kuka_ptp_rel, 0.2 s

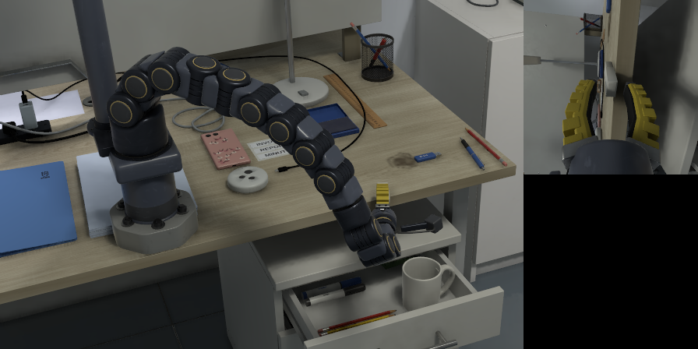R joints 40 35 4 12 68 33 114, 428 -105 267, 42 90 -9, -3 -8 -100, 34. Camera -156 -1345 1170, 23 82 -52, 95 -31 -7

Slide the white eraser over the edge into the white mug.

PTP_REL {A1 -0.17, A2 -0.02, A3 -0.09, A4 0.07, A5 0.27, A6 -0.09, A7 -0.12}
GRIP(32.0)
